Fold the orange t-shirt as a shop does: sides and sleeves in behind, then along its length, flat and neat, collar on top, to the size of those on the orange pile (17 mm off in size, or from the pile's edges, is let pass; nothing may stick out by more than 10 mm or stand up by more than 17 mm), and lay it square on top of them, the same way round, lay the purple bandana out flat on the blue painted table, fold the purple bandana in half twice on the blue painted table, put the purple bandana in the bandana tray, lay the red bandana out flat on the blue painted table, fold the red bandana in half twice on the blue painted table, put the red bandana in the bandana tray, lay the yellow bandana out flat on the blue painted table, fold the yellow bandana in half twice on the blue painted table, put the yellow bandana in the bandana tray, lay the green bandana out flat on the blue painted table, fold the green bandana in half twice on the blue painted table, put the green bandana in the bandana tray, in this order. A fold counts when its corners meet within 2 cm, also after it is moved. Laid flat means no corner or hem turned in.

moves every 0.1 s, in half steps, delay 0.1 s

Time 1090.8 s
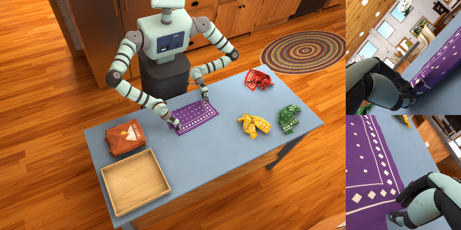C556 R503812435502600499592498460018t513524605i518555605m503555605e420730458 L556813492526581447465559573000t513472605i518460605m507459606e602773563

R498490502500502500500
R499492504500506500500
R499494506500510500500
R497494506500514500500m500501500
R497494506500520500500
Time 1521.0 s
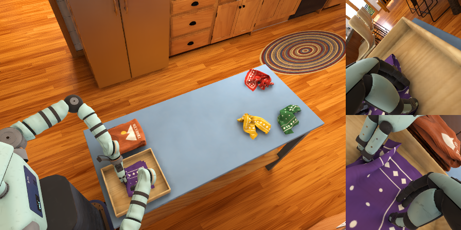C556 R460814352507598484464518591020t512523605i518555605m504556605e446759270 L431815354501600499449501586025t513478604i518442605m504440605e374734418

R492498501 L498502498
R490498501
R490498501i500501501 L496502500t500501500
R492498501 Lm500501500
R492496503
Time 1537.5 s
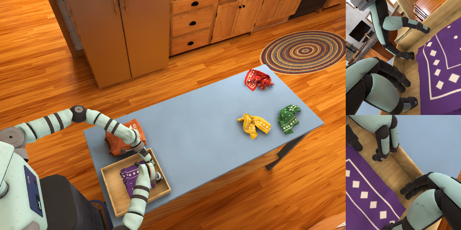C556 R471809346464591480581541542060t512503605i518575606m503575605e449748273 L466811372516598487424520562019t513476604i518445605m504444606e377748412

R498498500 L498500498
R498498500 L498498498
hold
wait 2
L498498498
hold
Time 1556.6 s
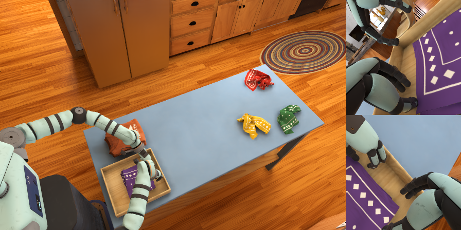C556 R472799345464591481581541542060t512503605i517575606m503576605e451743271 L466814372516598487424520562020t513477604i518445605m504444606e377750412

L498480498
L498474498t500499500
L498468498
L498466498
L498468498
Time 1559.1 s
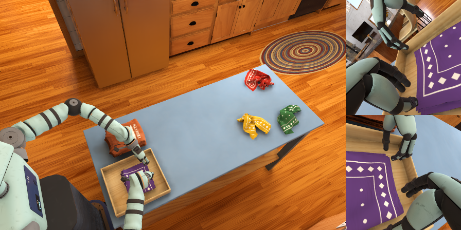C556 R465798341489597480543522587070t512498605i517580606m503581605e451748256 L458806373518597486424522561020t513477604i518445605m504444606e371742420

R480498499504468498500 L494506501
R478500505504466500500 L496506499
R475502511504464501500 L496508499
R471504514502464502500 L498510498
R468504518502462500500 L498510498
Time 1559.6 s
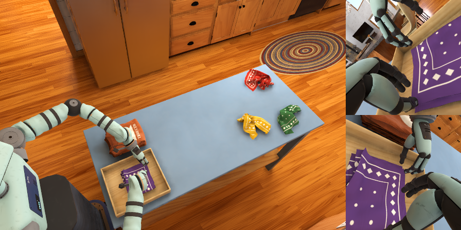C556 R459798342497598482513518598070t512498605i517580606m503581605e450751254 L458809374518597486424523561020t513477604i518445605m504444606e370744420

R468504520504462500500 L498510498
R468506520504464500500 L498510498
R468506520504466500500 L498510498
R470506522502468500500 L498506498
R472508522502472500500
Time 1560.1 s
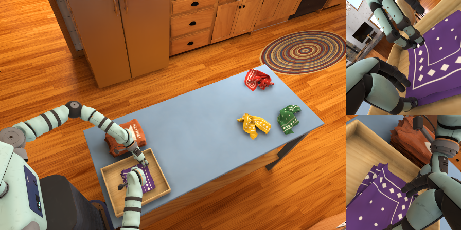C556 R451801348503599485479515597070t512498605i517580606m503581605e449754260 L458813374518597486424523561020t513477604i518445605m504444606e370747419

R474508519502476502500 L498498498
R478508515502480502500
R485508510502486500500 L498496498
R489508507502492500500
R493510505 L498496498
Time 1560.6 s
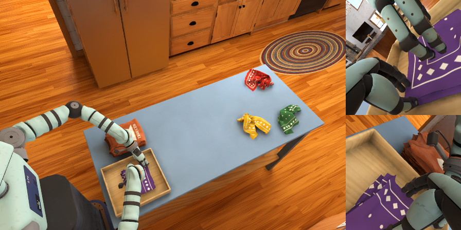C556 R446804353505599487461514591070t512498605i517580606m503581605e447757266 L458813374518597486424523561020t513477604i518445605m504444606e370747418

R496512502
R496516502500500498500
R496518502
R496516500500500500500
R498516500
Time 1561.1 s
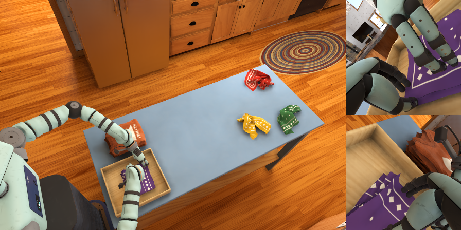C556 R445809354505599487460514591070t512498605i517580606m503581605e446759268 L458813374518597486424523561020t513477604i518445605m504444606e370747419

R498512500
R498508500
hold
hold
hold
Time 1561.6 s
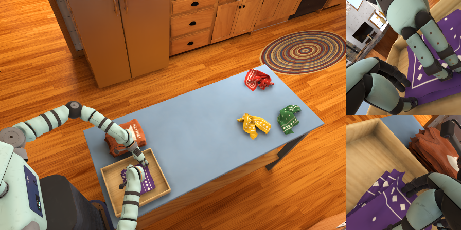C556 R445812355505599487460514591070t512498605i517580606m503581605e445761268 L458813374518597486424523561020t513477604i518445605m504444606e370747419

R498498498
L498498498
L498500498
L498500496
L500500496
L500502498
Lt499501500
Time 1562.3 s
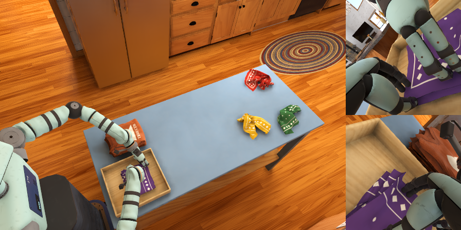C556 R445812355505599487460514591070t512498605i517580606m503581605e445761268 L458814374518597486424523561019t513476604i518445605m504444606e370748418

L498502498
hold
L500504498
hold
L498502498t499503501
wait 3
Lt500504501
hold
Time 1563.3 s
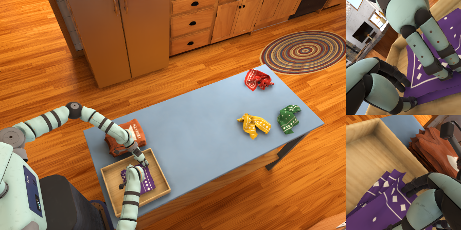C556 R445812355505599487460514591070t512498605i517580606m503581605e445762268 L458814373518597486424523561019t513476604i518445605m504444606e370748418

hold
R500500498
Lt499505500
R498496500
R498496500 L498502498t499505501
hold
R500500498
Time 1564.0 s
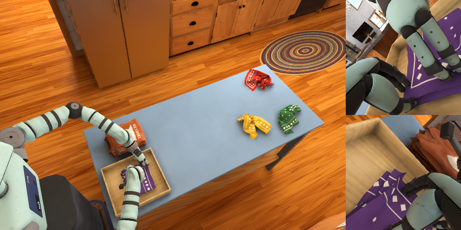C556 R445812355505599487460514591070t512498605i517580606m503581605e445762268 L458814373518597486424523561019t513476604i518445605m504444606e371748418

Lt500505501
hold
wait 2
R496498499
Lt500506501
R496498499
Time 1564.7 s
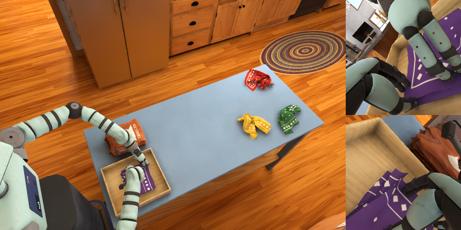C556 R445813355505599487460514591070t512498605i517580606m503581605e445762268 L458814373518597486424523561020t513477604i518445605m504444606e371748418

R494498497
R494498497
R494498497
R494498497
R494498499
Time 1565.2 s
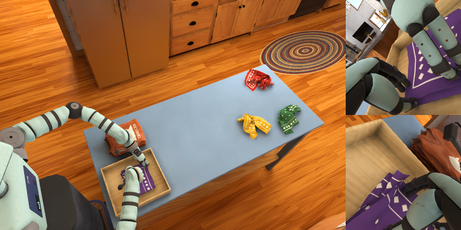C556 R444813354505599487460514591070t512498605i517580606m503581605e445762267 L458814373518597486424523561020t513477604i518445605m504444606e371748418

R496498499
R498500498
hold
R498498498
Lt500506501
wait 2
L498494498
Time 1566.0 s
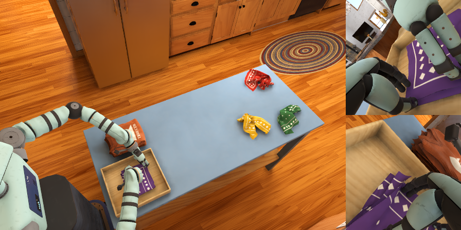C556 R443813354505599488460513591070t512498605i517580606m503581605e445762267 L458814373518597486424523561020t513477604i518445605m504444606e371748418

L496490499
L496488500
L498486498t500498499
L499488492t500496499
L500494486t500495499
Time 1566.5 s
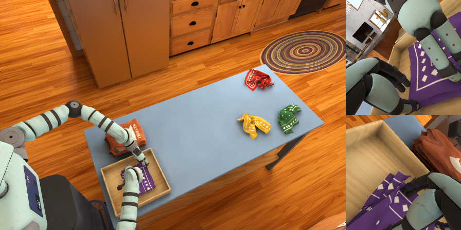C556 R443813354505599488460513591070t512498605i517580606m503581605e445762267 L458812373518597486424523561024t513481605i518445605m504444606e370746419

L503498479
L505496475
L503496477
L502498482
L501500488
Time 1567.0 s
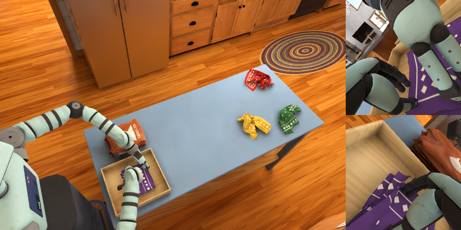C556 R443813354505599488460513591070t512498605i517580606m503581605e445762267 L459812368518597486424523561020t513477604i518445605m504444606e373745417

L500504496
L498506498
L496506499
hold
hold
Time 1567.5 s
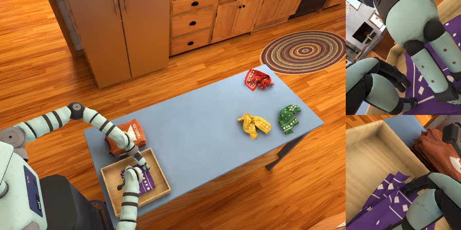C556 R443813354505599488460513591070t512498605i517580606m503581605e445762267 L459813367518597486424523561019t512476604i518445605m504444606e374746416

hold
hold
L500500498
Rm501500501 Lt501501500
Lt501502501
L498502498
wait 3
Rm500500499 L498500496
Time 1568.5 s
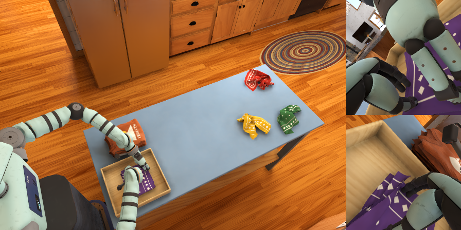C556 R443813354505599488460513591070t512498605i517580606m504580606e445762267 L459813368518597486424523561019t513476604i518445605m504444606e374746416

hold
L498502498t500503500
L498502498
hold
Lt501504501
hold
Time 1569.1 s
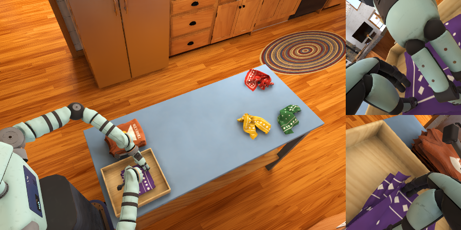C556 R443813354505599488460514591070t512498605i517580606m504581605e445762267 L460813367518597486424523561020t513477604i518445605m504444606e374746416

Rt500502500i500499500m500497501
R498498500502500500500t500504500i500497500m500495501
R498498498504500501500
R496500497506500503500t500504500i500497500m500497500 L498504498
R496500499506500503500t500504500
R496498499506500503500t500501500i500499500
R494498497506500503500t500504500i500498500m500498500
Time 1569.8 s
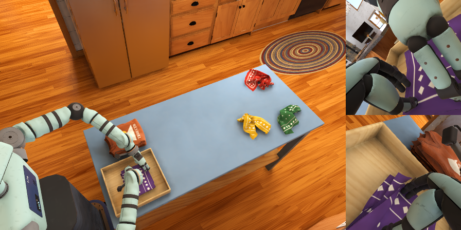C556 R443813354504600492460509591061t513503605i517577606m503576606e444764265 L460813367518597486424523561019t513476604i518445605m504444606e374746416

R494498497t500511500i500493500m500495499 Lt500504501
R494498497t500501500i500501500m500499500
R493498495t500497500i500501500m500501500
R491498495 Lt500505501
R489498493m500502500
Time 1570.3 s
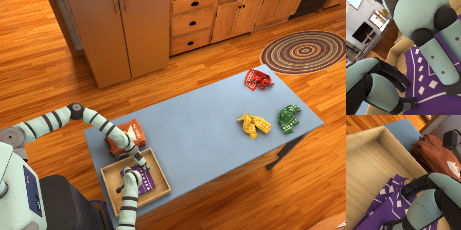C556 R441813353502600495460506591055t513507605i517575606m503574605e444765263 L460813367518597486424523561019t513476604i518445605m504444606e374746415

R487500494
R485500494i502501500 L498502498
R485498492
R485498492i502501499
R485498494i501500499
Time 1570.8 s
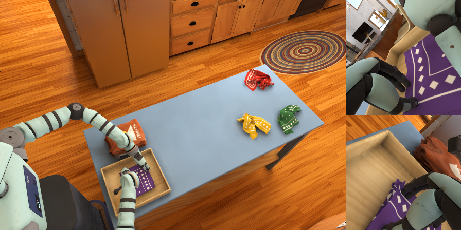C556 R438814352502600495460506591060t512504605i518576606m503576605e444766261 L460813367518597486424523561020t513477604i518445605m504444606e374746415

R485498492 L498504498
R485498492
R487500492
R487500494i499500501
R487498494
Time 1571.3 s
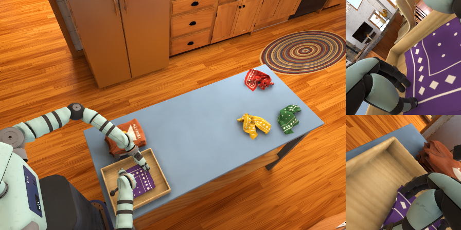C556 R434813350502600495460506591060t513504605i519576605m503576605e443766259 L460813367518597486424523561020t513477605i518445605m504444606e374747415

R485498494
R487498494
R489498495
R492498497
R494498497
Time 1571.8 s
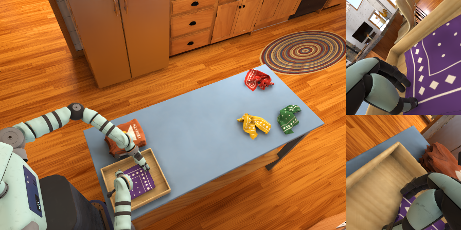C556 R431814348502600495460506591060t513504605i518576606m503576605e443767258 L460813367518597486424523561020t513477605i518445605m504444606e374747415

R496498497
hold
R498498498m501500500
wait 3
R498496498 L498502498
R498492498 L498498498
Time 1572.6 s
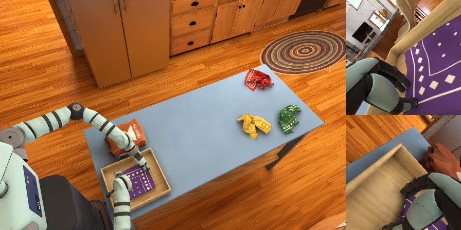C556 R430814348502600495460506591060t513504605i518576606m504576605e443767257 L460813367518597486424523561020t513477605i518445605m504444606e374747415

R498488498m499500500 L496494499
R496484499 L496488499
R496478499 L498482498
R494476499 L498478498t500499500
R494476497 L498478498t500497499
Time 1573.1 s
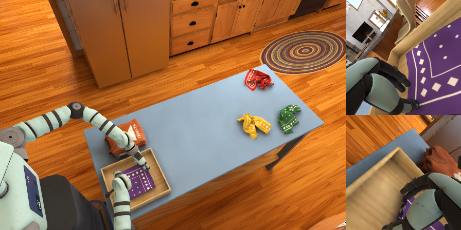C556 R430810348502600495460506591060t513504605i518576606m503576605e444765257 L460812367518597486424523561024t513481605i518445605m504444606e374745416

R496474497t500501500i500499500m500497500 L498478498t500499499i500497500m500497499
R498474498t500507500i500493500m500492500 L496476499t500505499i500492500m500493499
R500476498t500510500i500489500m500488500 L496476500498498500500t500506500m500493500
R501474494500504500500t500510500i500490500m500493500 L492474501500496502500i500495500
R503472490500508500500t500503500i500496500m500495500 L486472504500494502500
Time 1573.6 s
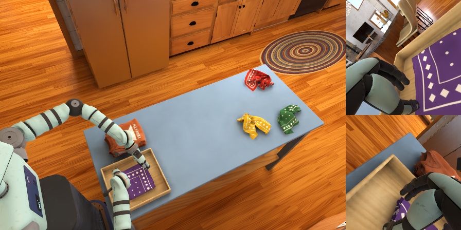C556 R429804347502600495460506591049t513508605i518570606m503569605e446762257 L459806368518597486424523561031t513482604i518439605m503439605e374741418

R506468485500512500500t500503500i500496500m500497500 L481468506500492502500
R510466481500518500500t500498500i500499500m500499500 L475466509500488502500
R513464476500522500500t500505499i500494499m500498499 L469464512500484504500
R515462472502524500500t500501500i500499500m500499500 L465462512501482506500e482450514
R518460468502528500500t500505499i500496499m500498500 L462460515501480506500
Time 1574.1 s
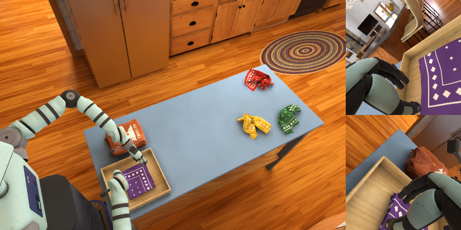C556 R432796343502600494473506596038t513513605i518564606m503564605e448756251 L454798371517598488418521553035t513485605i518437605m503437605e372725421

R520460465500530500500t500501500i500501500m500500501 L458458517501478506500
R520458465500532498500i500501500 L456456522501476506500
R522458463502534498500 L454458522501476506500
R523458461502536500500 L452458522501474508500
R523458459502536500500 L450456522501474508500
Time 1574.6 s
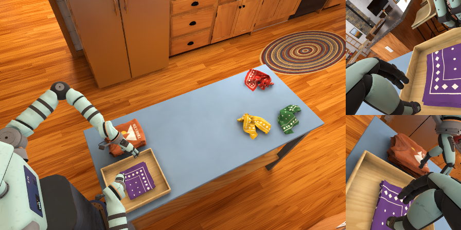C556 R438785334501600496503504600034t513516604i518563605m503563606e450748240 L443787376514599492407516534035t513485605i518437605m503437605e360721428

R525458459500536500500e495470462 L450456522501474508500
R525458459500536500500 L451458524501472508500
R523460459502538500500 L451458524501472508500
R523460459502538498500 L453460524501474508500
R523460461500536498500 L455460524501476508500
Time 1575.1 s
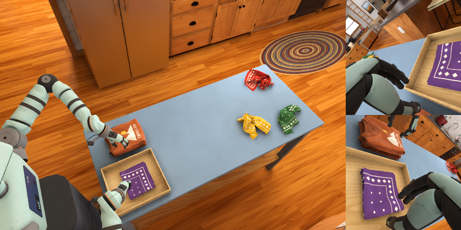C556 R445774322500600498538502593035t513516604i518563605m503563606e448738229 L430776384509599496401510509035t513485605i518437605m503437605e347712432

R522462463500534500500 L454462522501476508500
R520466463502532500500 L456464522501476506500
R520468465502530500500 L460466521501478506500
R518472469500526500500 L464470519501480506500
R517474472500524498500 L468472516501482506500
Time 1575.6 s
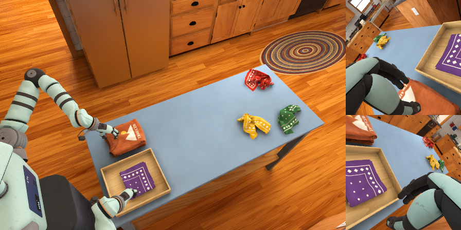C556 R451765312500600499565501576035t513516604i518563605m503563606e445728220 L418766390504600499401504486035t513485605i518437605m503437605e336704433

R513478476500522498500 L471476514501484506500
R510482481500518500500 L475480511500486504500
R506484485500514500500 L481484508500490502500
R505488489500510500500 L487488506500494502500
hold
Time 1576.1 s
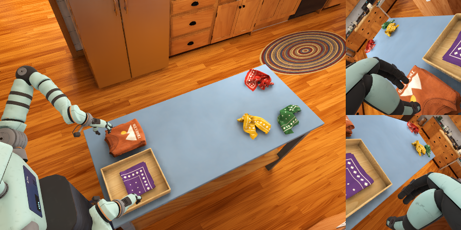C556 R455759306500600500578500562035t513516604i518563605m503563606e443722217 L411760394501600499404501472035t513485605i518437605m503437605e329701432

R500496498
hold
L498496500
hold
hold
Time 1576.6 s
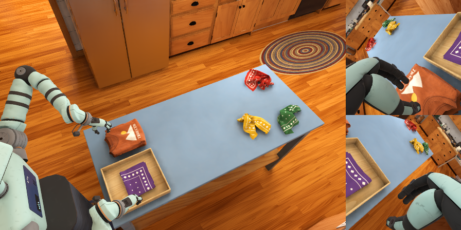C556 R456759305500600500580500561035t513516604i518563605m503563606e443721217 L410760394500600499404500471035t513485605i518437605m503437605e329700432

hold
B499504500
B496512500
B493521500
B490529499
B488537499
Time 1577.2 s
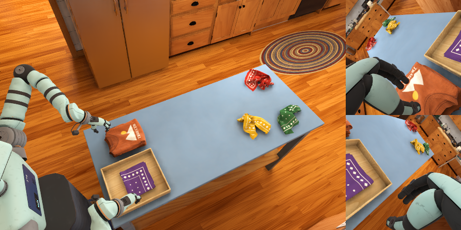C556 R453759308499600500580500561035t513516604i518563605m503563606e439721221 L407760397500600500404500471035t513485605i518437605m503437605e325700436

B486543499
B484549499
B482554499
B480559499
B479562500
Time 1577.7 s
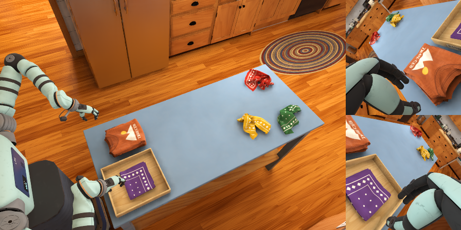C556 R434759327500600500580500560035t513516604i518563605m503563606e420721239 L388760416500600499404500472035t513485605i518437605m503437605e307700454

B479564500
R496496502 B479565499
B478565498
B479563499
B480560499
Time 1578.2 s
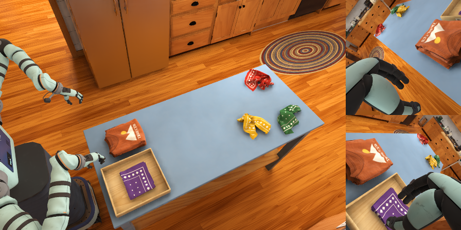C556 R407759353500600500580500560035t513516604i518563605m503563606e393721264 L362760443500600499404500472035t513485605i518437605m503437605e281700481

B481557499
B483552499
B485547500
B486540500
B489533499
